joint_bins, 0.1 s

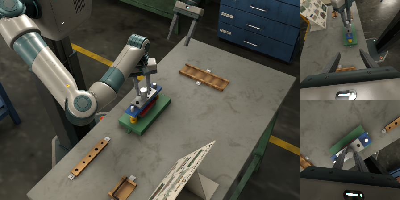R joints 61 17 -83 115 -116 99 141, 451 3 144, 0 0 -100, -74 -67 0, 36. L joints 81 75 -100 117 -63 52 -66, 465 282 239, -2 -64 -77, -100 4 0, 79. Torso joints 896. Base. Camera 1090 -808 1214, -40 54 -74, 84 55 -6

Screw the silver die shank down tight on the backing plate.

131 130 131 132 133 131 129 85 128 128 128 128 128 128 128 157 128 128 128 128
